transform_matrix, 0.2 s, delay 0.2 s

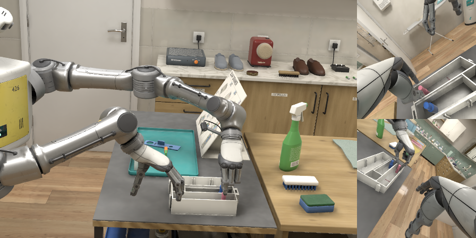R 711 -64 134, 1 1 -100, 93 37 2, 104, tips 9 -10 133, 25 112 135, 7 113 135, -11 113 131. L 842 148 85, 2 -6 -100, -44 90 -6, 12, tips 15 -31 134, 16 -70 136, 7 -48 76, -11 -43 70. Base. Camera 1211 -1119 760, -37 87 -33, 91 41 6
right matrix: -0.373 0.928 0.015 0.711 0.928 0.373 0.009 -0.064 0.003 0.017 -1.000 0.134; gripper: 0.104; thumb: 0.009 -0.010 0.133; index: 0.025 0.112 0.135; middle: 0.007 0.113 0.135; ring: -0.011 0.113 0.131
left matrix: -0.900 -0.436 0.016 0.842 -0.436 0.898 -0.060 0.148 0.012 -0.061 -0.998 0.085; gripper: 0.012; thumb: 0.015 -0.031 0.134; index: 0.016 -0.070 0.136; middle: 0.007 -0.048 0.076; ring: -0.011 -0.043 0.070
base: 0.000 0.000 0.000

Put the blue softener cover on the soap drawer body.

right matrix: -0.373 0.928 0.015 0.711 0.928 0.373 0.007 -0.063 0.001 0.017 -1.000 0.134
left matrix: -0.927 -0.374 0.015 0.779 -0.375 0.925 -0.058 0.207 0.008 -0.059 -0.998 0.119; gripper: 0.011; thumb: 0.015 -0.032 0.134; index: 0.016 -0.069 0.136; middle: 0.007 -0.048 0.079; ring: -0.011 -0.043 0.071
